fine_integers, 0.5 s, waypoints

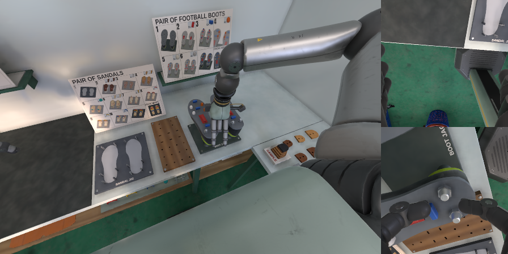R 442 -269 157, 1 1 -100, -95 33 0, 29, tips 0 -24 129, 23 103 129, 0 23 131, -23 102 129. L 453 424 333, 0 0 -100, 0 -100 0, 126, tips 0 76 145, 23 -74 147, 0 -74 147, -23 -74 147. Base. Head -21 53. Camera 123 -26 660, 56 -22 -80, -36 -93 0
44187,-26925,15733,-18168,25481,60,2880,0,-2398,12866,2303,10257,12894,0,2253,13060,-2303,10245,12920,45309,42417,33284,31410,-16,-32,12610,0,7574,14486,2303,-7410,14652,0,-7410,14652,-2303,-7410,14652,0,0,0,-3673,9258

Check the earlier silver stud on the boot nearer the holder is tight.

44152,-26846,12828,-18374,25356,76,2866,0,-2370,12875,2303,10229,12924,0,2318,13007,-2303,10323,12872,45322,42421,33272,31416,-13,-47,12610,0,7574,14486,2303,-7410,14652,0,-7410,14652,-2303,-7410,14652,8,-8,-2,-3669,9257
